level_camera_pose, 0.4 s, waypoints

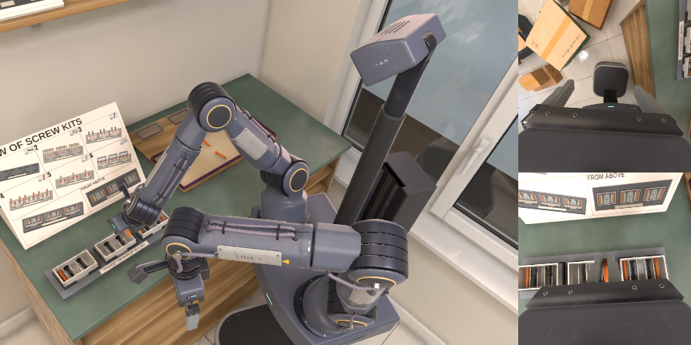R -268 1041 774, -42 81 41, 70 0 71, 10. L -46 816 427, 0 100 0, -35 0 94, 110. Base. Camera 1135, 9 71 70, 99 -13 0
R433760443458581541570500571010 L489704357500600500465500594110 B500500500

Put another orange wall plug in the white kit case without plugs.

R433762443458581541570500571008 L488704357
